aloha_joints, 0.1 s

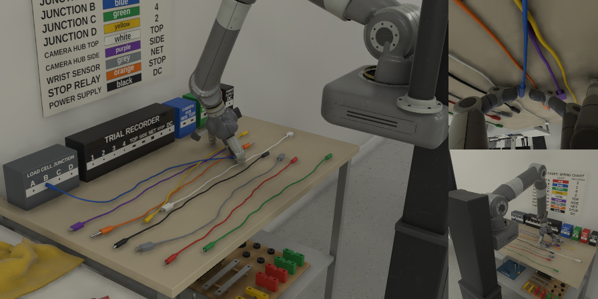R joints 5 65 8 96 145 -48 -92, 544 -95 6, -18 -38 -91, 84 -54 6, 19, tips 0 -22 157, 30 124 157, 0 20 160, -30 125 157. Torso joints 945. Base. Camera -388 1323 761, 52 -76 -40, -82 -58 3
[0.089, 1.126, 0.134, 1.680, 2.528, -0.846, -1.609, 0.13, 0.000, -0.022, 0.157, 0.030, 0.124, 0.157, 0.000, 0.020, 0.160, -0.030, 0.125, 0.157, 0.945, 0.000, 0.000, 0.000]

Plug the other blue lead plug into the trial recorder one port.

[0.086, 1.143, 0.157, 1.646, 2.544, -0.883, -1.604, 0.13, 0.000, -0.023, 0.157, 0.030, 0.126, 0.155, 0.000, 0.021, 0.160, -0.030, 0.126, 0.156, 0.945, 0.000, 0.000, 0.000]
